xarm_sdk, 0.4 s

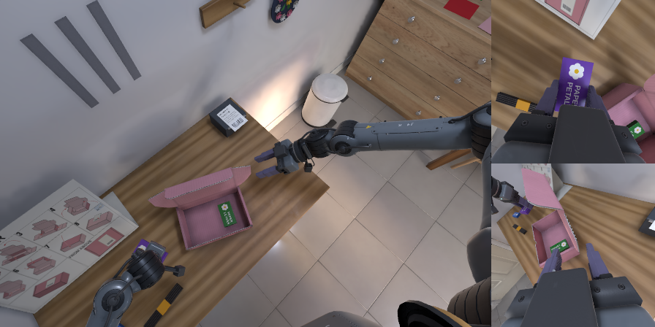R 443 -168 201, 18 81 -56, 93 -32 -17, 50. L 324 262 119, 26 24 -94, 66 -75 -1, 54. Base. Camera 212 -21 926, 34 -14 -93, -38 -93 0
right.set_servo_cartesian([443.4, -167.8, 200.8, -163.4, -54.2, 57.5])
right.set_gripper_position(451)
left.set_servo_cartesian([323.9, 262.3, 118.6, -179.6, -20.5, 41.3])
left.set_gripper_position(485)
base.move(0.0, 0.0, 0.0)

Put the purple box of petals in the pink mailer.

right.set_servo_cartesian([443.4, -168.1, 200.9, -163.4, -54.1, 57.5])
left.set_servo_cartesian([351.3, 153.9, 115.2, -179.8, -20.3, 14.9])
left.set_gripper_position(400)
base.move(-0.1, 0.1, 0.0)
